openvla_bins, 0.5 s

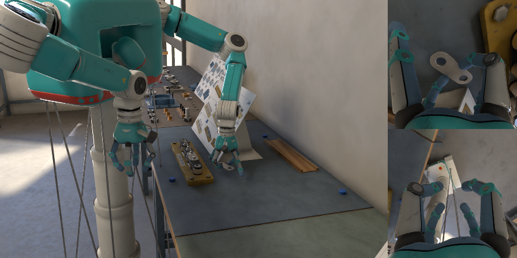R -154 96 903, 0 94 34, -100 -2 4, 44, tips 0 -29 123, 29 0 123, 0 29 123, -29 0 123. L 116 136 1298, 0 94 34, -81 20 -55, 27, tips 0 22 111, 87 0 116, 0 -19 111, -86 0 117. Base. Camera 597, -1 -94 -34

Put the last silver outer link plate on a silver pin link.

128 128 128 128 128 128 90 128 128 128 128 128 128 128 128 128 128 128 128 128 117 124 128 128 128 24 128 128 128 128 128 128 128 128 128 128 128 128 128 128 128
